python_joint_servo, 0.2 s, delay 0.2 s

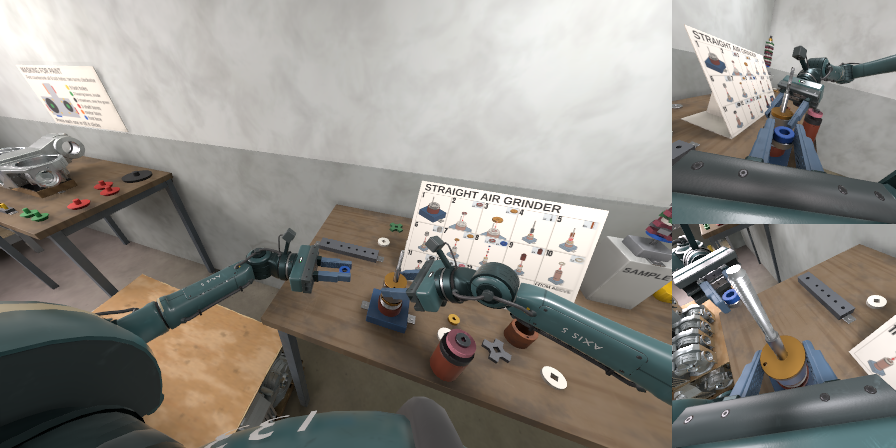R joints 60 38 -79 104 -104 37 -13, 477 10 120, 25 75 -61, 95 -33 -1, 52. L joints 18 46 -33 95 -39 51 -94, 452 120 152, 21 -98 0, -98 -21 0, 27. Torso joints 466. Base. Camera 111 28 558, 75 26 -61, 33 -95 0
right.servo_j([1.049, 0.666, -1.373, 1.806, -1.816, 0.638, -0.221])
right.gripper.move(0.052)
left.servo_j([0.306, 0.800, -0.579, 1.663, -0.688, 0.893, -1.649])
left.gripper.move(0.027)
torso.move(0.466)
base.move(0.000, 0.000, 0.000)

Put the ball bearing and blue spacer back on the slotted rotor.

right.servo_j([1.043, 0.665, -1.379, 1.799, -1.817, 0.627, -0.228])
right.gripper.move(0.042)
left.servo_j([0.306, 0.799, -0.579, 1.662, -0.688, 0.894, -1.651])
left.gripper.move(0.000)
